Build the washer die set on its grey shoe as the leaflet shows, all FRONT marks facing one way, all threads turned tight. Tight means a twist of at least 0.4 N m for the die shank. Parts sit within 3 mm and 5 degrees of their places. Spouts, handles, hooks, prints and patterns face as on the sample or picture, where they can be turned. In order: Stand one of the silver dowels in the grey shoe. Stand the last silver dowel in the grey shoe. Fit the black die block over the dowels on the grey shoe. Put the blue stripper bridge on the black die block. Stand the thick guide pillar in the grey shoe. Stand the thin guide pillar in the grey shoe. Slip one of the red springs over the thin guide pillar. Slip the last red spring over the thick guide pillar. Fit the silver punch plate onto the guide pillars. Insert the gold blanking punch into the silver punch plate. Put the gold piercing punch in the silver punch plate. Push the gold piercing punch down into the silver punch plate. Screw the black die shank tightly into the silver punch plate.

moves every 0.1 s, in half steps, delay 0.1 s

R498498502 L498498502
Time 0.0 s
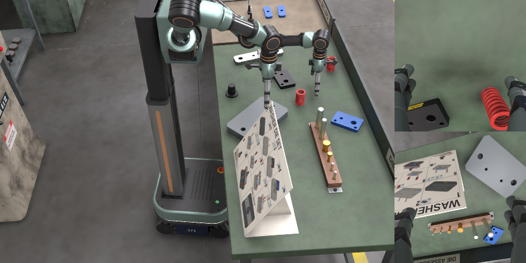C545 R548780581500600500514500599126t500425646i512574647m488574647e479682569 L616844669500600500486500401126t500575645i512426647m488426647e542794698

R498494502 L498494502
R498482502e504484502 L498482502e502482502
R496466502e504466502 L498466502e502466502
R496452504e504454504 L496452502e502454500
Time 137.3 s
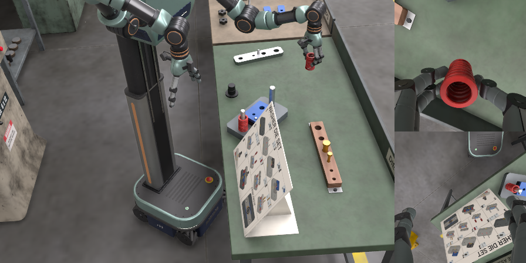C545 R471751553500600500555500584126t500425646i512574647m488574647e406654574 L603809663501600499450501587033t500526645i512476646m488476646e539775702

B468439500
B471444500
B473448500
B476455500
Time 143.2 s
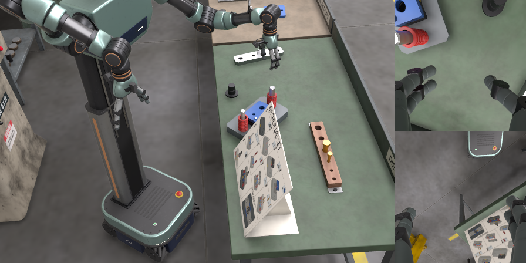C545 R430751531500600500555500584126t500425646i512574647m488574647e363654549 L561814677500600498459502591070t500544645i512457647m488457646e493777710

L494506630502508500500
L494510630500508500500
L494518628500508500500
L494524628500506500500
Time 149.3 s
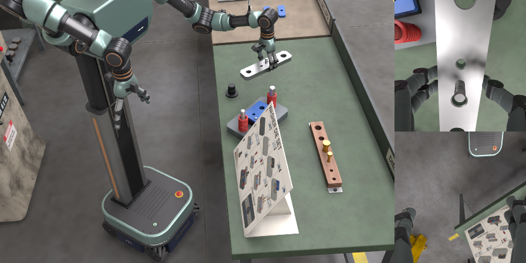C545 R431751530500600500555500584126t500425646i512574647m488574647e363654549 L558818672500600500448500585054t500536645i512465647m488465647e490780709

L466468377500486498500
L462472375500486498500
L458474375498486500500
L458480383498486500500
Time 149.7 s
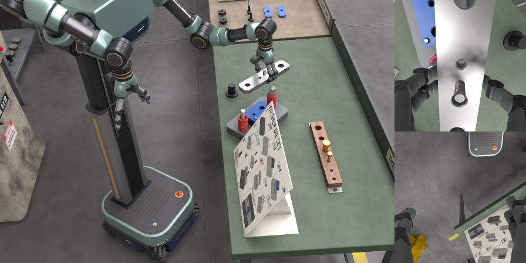C545 R431751531500600500555500584126t500425646i512574647m488574647e362653549 L553815647500600501439499579054t500536645i512465647m488465647e487783685

L458486393498486498500
L466500425498488498500
L479506459498490500500
L490502490
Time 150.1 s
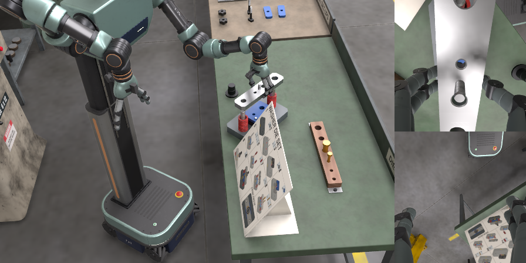C545 R430751530500600500555500584126t500425646i512574647m488574647e362654549 L546815626501600501432500574054t500536645i512465647m488465647e481782667

hold
hold
hold
hold
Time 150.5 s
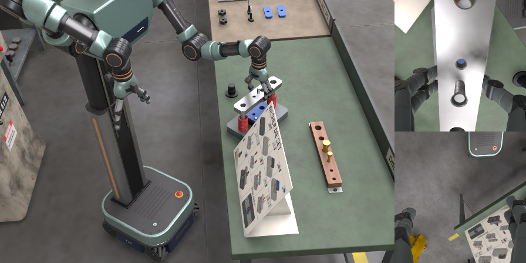C545 R431751530500600500555500584126t500425646i512574647m488574647e362654549 L545818623500600500430500571054t500536645i512465647m488465647e480782665

hold
hold
L494482504
hold
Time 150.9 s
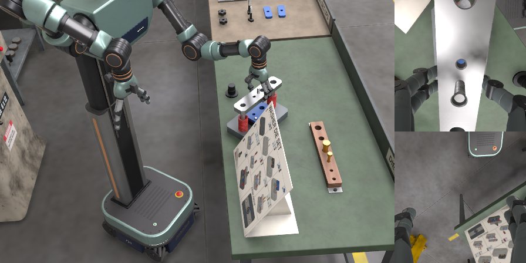C545 R431751530500600500555500584126t500425646i512574647m488574647e362654549 L545818623500600500430500571054t500536645i512465647m488465647e480782666

hold
L496486502
hold
L496488502
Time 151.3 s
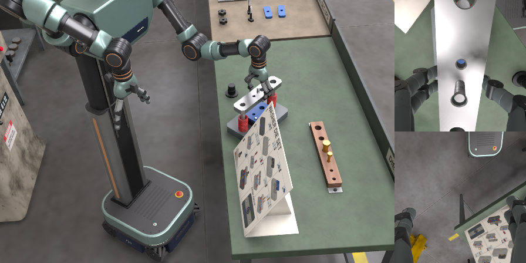C545 R431751530500600500555500584126t500425646i512574647m488574647e362654549 L544818623500600500430500571054t500536645i512465647m488465647e480782666

L496494504498498498500
L494502506
L494506506
L496506504498500500500
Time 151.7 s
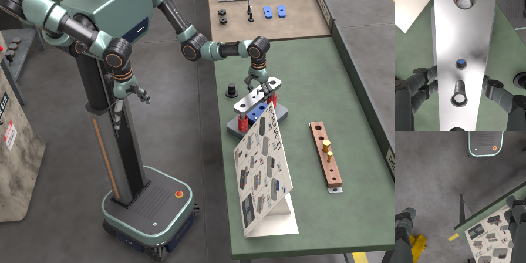C545 R431751530500600500555500584126t500425646i512574647m488574647e362654549 L544819623501600499430501571054t500536645i512465647m488465647e480783666

L496506504
L496502502
L496494502
hold
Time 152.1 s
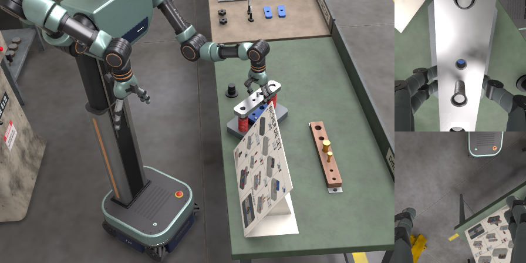C545 R431751530500600500555500584126t500425646i512574647m488574647e362654549 L544824624500600499429501571054t500536645i512465647m488465647e479784668

hold
hold
hold
hold
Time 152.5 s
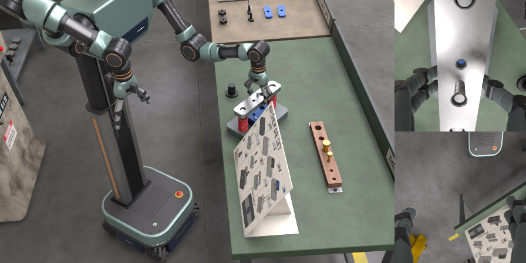C545 R431751530500600500555500584126t500425646i512574647m488574647e362654549 L544824624500600499429501571054t500536645i512465647m488465647e479784668

hold
hold
L496500504
L496516504
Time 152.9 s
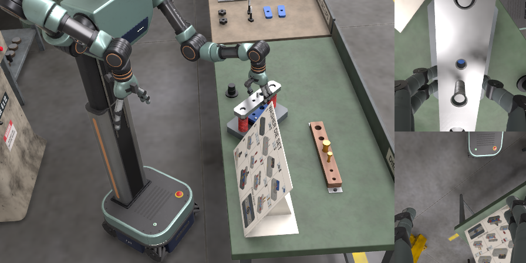C545 R431751530500600500555500584126t500425646i512574647m488574647e362654549 L544824624500600499429501571054t500536645i512465647m488465647e479784668

L496524504
L496516502
L496502502
L496492502
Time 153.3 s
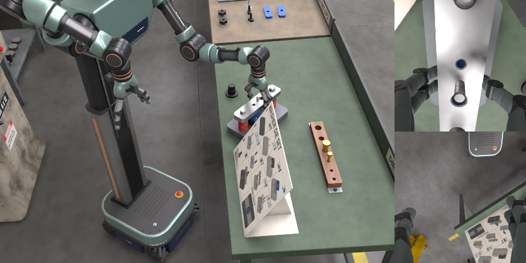C545 R431751530500600500555500584126t500425646i512574647m488574647e362654549 L544831624500600499429501571054t500536645i512465647m488465647e478785668

hold
hold
L498488502
L500486500
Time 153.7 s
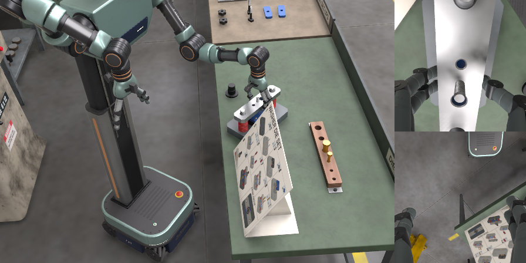C545 R430751530500600500555500584126t500425646i512574647m488574647e363654549 L544831624501600499429501571054t500535645i512465647m488465647e478785668

hold
hold
hold
L496498502t500481495i500515497m500515497
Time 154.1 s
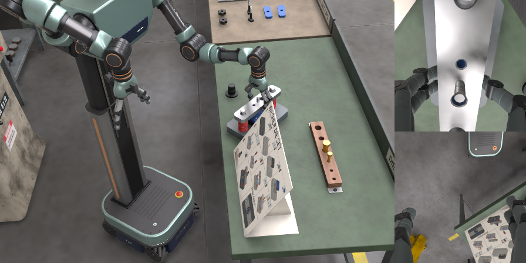C545 R430751530500600500555500584126t500425646i512574647m488574647e363654549 L545831624500600499430501571054t500536645i512465647m488465647e478784668

Lt500501500i500501500m500501500
Lt500502500i500498500m500499500
Lt500503500i500497500m500497500
Lt500503500i500497500m500496500
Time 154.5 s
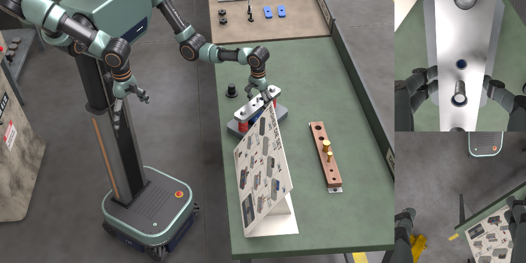C545 R430751530500600500555500584126t500425646i512574647m488574647e363654549 L545830624501600498430502571058t500538645i512463647m488463647e478784668

Lt500505500i500494500m500494500
Li500496500m500496500
hold
hold
hold
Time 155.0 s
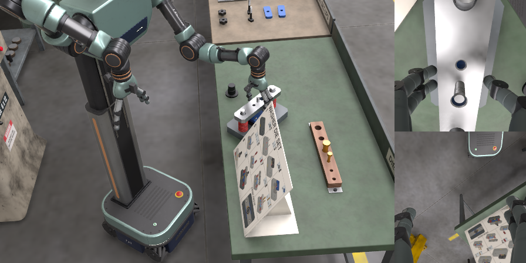C545 R430751530500600500555500584126t500425646i512574647m488574647e363654549 L544830624501600499430501571068t500543645i512458647m488458647e478784668

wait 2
L498484502
L500460502
L500444502
L498438502
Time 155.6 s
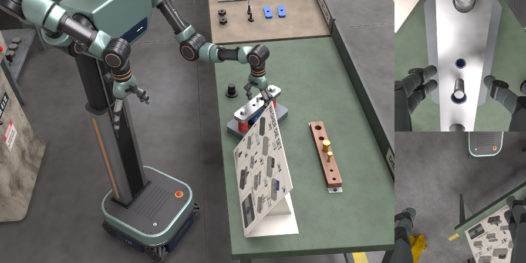C545 R430751530500600500555500584126t500425646i512574647m488574647e363654549 L544827624501600499430501571068t500543645i512458647m488458647e479784668

L498452504
L498474502
hold
hold
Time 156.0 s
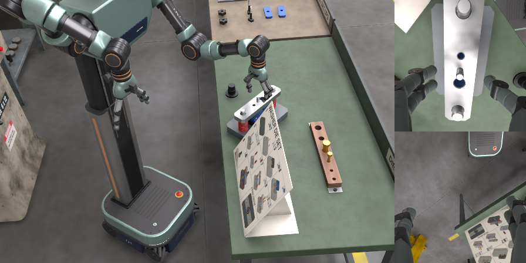C545 R430751530500600500555500584126t500425646i512574647m488574647e363654549 L544818624501600499429502571068t500543645i512458647m488458647e480782667

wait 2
L500498502
L502500504
L502502504
hold
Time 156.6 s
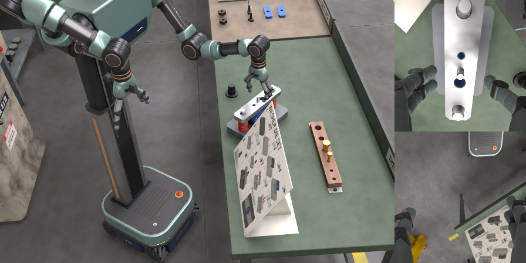C545 R430751530500600500555500584126t500425646i512574647m488574647e363654549 L545818624501600499429501571068t500543645i512458647m488458647e481782667

hold
hold
L502480492500494498500t500491501i500508500m500508500
L507462480500486498500t500488501i500511500m500512500
L513446464498480498500t500488500i500512499m500512500
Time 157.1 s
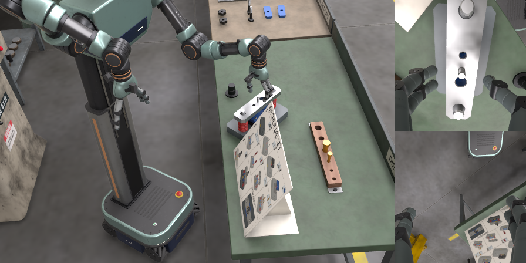C545 R430751530500600500555500584126t500425646i512574647m488574647e363654549 L545816622501600499427502569062t500540646i512461647m488461647e481782666

L515444458498478498500t500499500i500502500m500501500
L511454466500482498500t500490497i500509498m500508498
L507468482500488500500t500496500i500504500m500504500
L500480496500494500500t500490498i500507499m500508499
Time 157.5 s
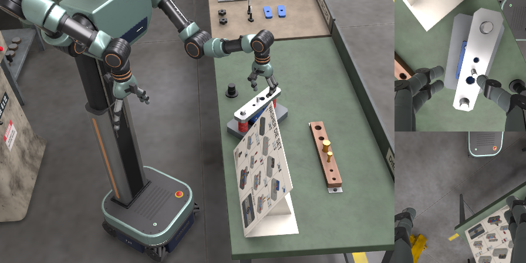C545 R430751530500600500555500584126t500425646i512574647m488574647e363653549 L548806615503600499419503558043t500530645i512470646m488470646e485775659

Lt500480494i500516496m500516496
L498498504t500497500i500503500m500503500
Lt500505502i500498501m500497501
hold
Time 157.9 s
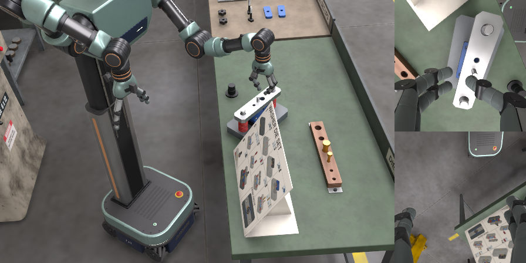C545 R430751530500600500555500584126t500425646i512574647m488574647e363654549 L548805614503600499418503557018t500516642i512481644m488481644e485774658

Lm500495501 B504497502
B512493505
B523487510
B532483513
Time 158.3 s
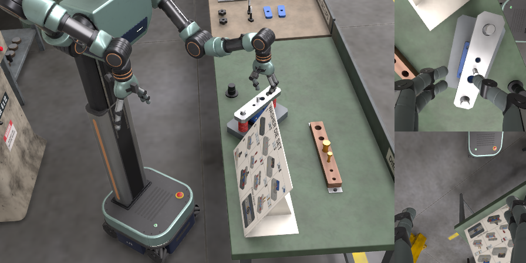C545 R432751529500600500554500584126t500425646i512574647m488574647e364653547 L550804614503600498417503556036t500527645i512474647m488474646e486774656

B539478517
B546474520
B552471523
B557469524
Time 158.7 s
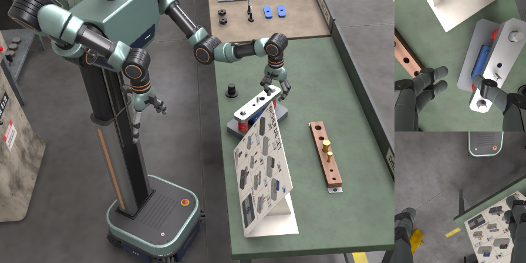C545 R449751512500600500549500587126t500425646i512574647m488574647e378653531 L562805604503600499415503552036t500527645i512474647m488474646e495774645

B560467526
B562466526
B561467526
B559468526
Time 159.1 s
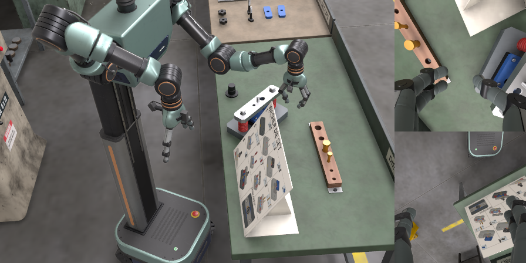C545 R473751491500600500543500590126t500425646i512574647m488574647e401653505 L579805591503600499411503545036t500527645i512474647m488474646e509774628

B558468526
B553470523
B549473521
B543477518
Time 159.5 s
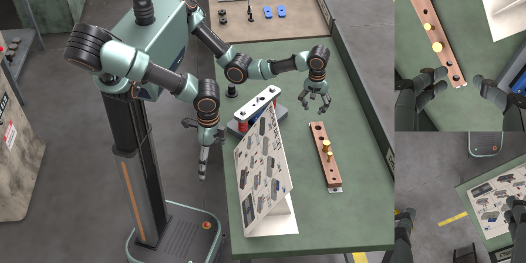C545 R497752474500600501536500593126t500425646i512574647m488574647e425653482 L596805581503600499408503539036t500527645i512474647m488474646e523774613

B535480515
B526485512
B517490508
hold
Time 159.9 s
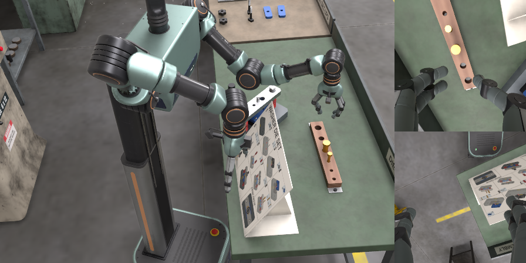C545 R512752465500600501533499595126t500425646i512574647m488574647e440653468 L606805576503600500406503535036t500527645i512474647m488474646e533774603

hold
hold
hold
hold
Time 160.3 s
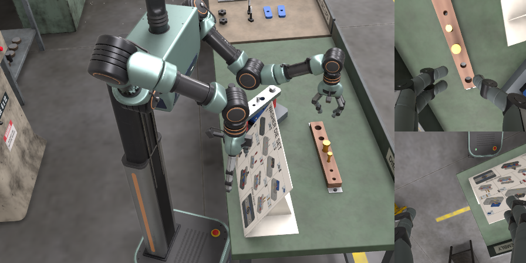C545 R512751465500600500532500595126t500425646i512574647m488574647e442654466 L606805576503600499406503535036t500527645i512474647m488474646e534774602

hold
hold
hold
hold
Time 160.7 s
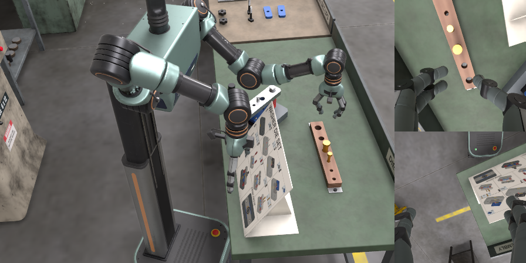C545 R513752464500600501532500595126t500425646i512574647m488574647e443653466 L607805575503600500406503535036t500527645i512474647m488474646e535774602

hold
L496516501500498500500
L499540496500496500500
L503568484498492499500
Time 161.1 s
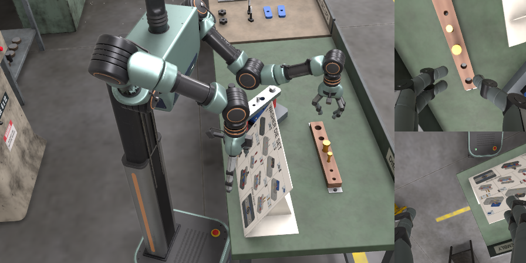C545 R512751465500600500532500595126t500425646i512574647m488574647e443654466 L606807575503600500406503534036t500527645i512474647m488474646e534774602

L505588476499490498500
L502598478499490498500
L500596485
L497574495499496498500
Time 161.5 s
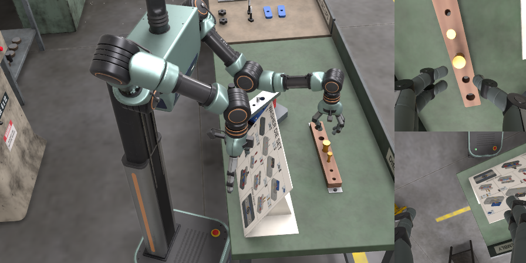C545 R513751464500600500532500595126t500425646i512574647m488574647e443653466 L607823571503600499404503528036t500527645i512474647m488474646e532776601

L498548501
L497524503
hold
hold
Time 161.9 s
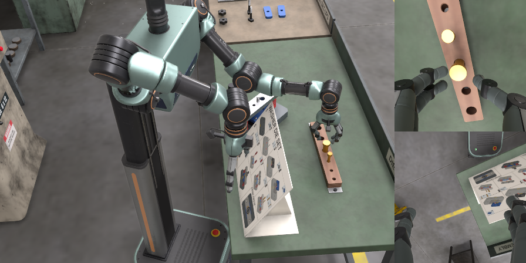C545 R513751465500600500532500595126t500425646i512574647m488574647e443654466 L607835570504600499404504527036t500527645i512474647m488474646e531777601

hold
L500508500
L502520499
L502524499499500502500
L499518502
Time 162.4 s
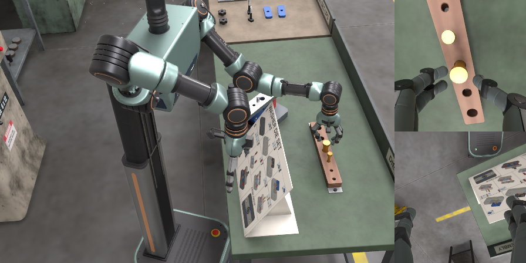C545 R513751464500600500532500595126t500425646i512574647m488574647e443654466 L608838570504600499404504527036t500527645i512474647m488474646e531777601

L499508502
hold
hold
hold
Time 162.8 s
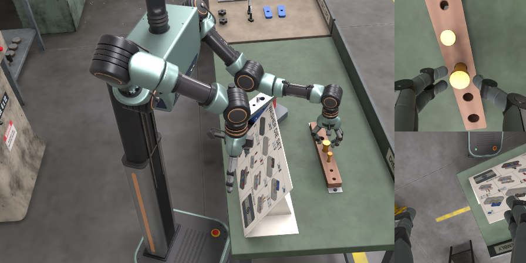C545 R513751464500600500532500595126t500425646i512574647m488574647e443654466 L608840570503600499404504527036t500527645i512474647m488474646e532776601

Lt500495500i500505500m500505500
hold
Lt500495500i500505500
Lt500495500i500505500m500505500
Lt500495500i500505500m500504500
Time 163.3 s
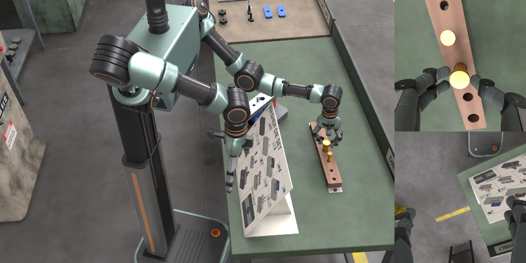C545 R513751464500600500532500595126t500425646i512574647m488574647e443654466 L608840570503600499404504527028t500523645i512479647m488478646e532776601

Lt500500499i500505500m500504500
Lt500501500i500500499m500501500
Lt500493498i500505498m500504499
Lt500485495i500508497m500507497
Lt500481493i500512496m500511496
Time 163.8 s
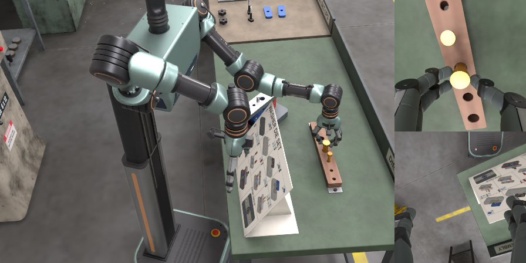C545 R513751464500600500532500595126t500425646i512574647m488574647e443654466 L608840570503600499404504527024t500522646i512481646m488481647e532776601

Li500513496m500512496
Lt500485494
hold
hold
L497478503
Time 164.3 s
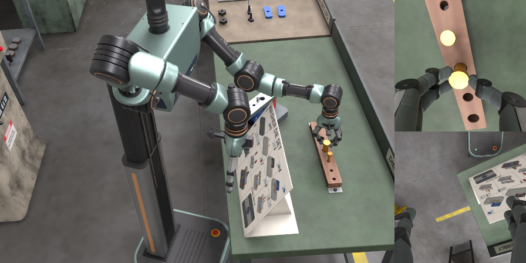C545 R513751464500600500532500595126t500425646i512574647m488574647e443654466 L608840570503600499404504527021t500519645i512481646m488481646e532776601

L498458506
L502442521499494498500
L505440545499488498500
R497498503 L509454584495478494500
